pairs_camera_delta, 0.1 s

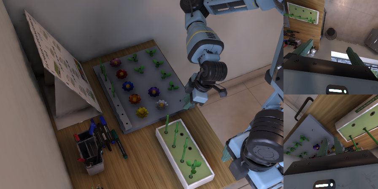R 173 33 1266, -34 54 77, -3 81 -58, 21. L 224 192 734, 1 58 82, 42 74 -53, 110. Base. Camera 1178, -1 -58 -81

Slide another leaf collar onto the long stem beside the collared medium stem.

R: position x=-11 y=-30 z=+43 rotation rx=+0.0 ry=+3.2 rz=+4.5 | L: position x=+0 y=+0 z=+0 rotation rx=+0.0 ry=+0.1 rz=+0.0 | base forward=+0 left=+0 turn_left=+0.0
